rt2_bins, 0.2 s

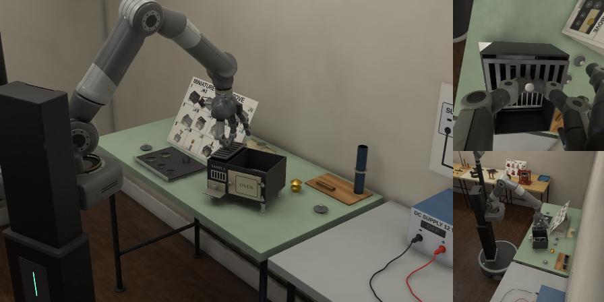R 578 -203 203, 11 -3 -99, 99 3 11, 6, tips 0 -15 174, 30 95 176, 0 14 177, -30 95 176. Base. Camera -1129 -1228 1057, 78 47 -41, 52 -86 0

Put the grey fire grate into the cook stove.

0 128 128 128 128 128 128 255 128 128 128 128 128 128 128 127 128 128 128 128 128 128 128
